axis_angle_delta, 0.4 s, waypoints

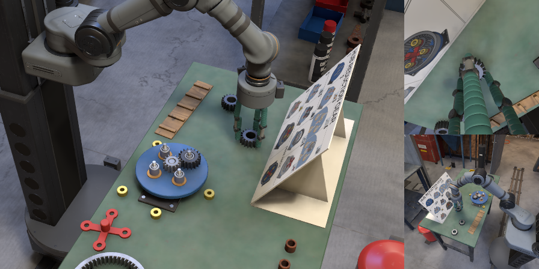R 623 -36 26, 0 1 -100, -11 -99 -1, 55. Base. Camera 854 -1175 1135, -22 68 -70, 94 34 3

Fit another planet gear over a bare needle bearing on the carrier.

position: -0.2 -0.2 2.3; rotation: 0.04 0.01 1.00 0.5; gripper: 4.6
base: 0.0 0.0 0.0
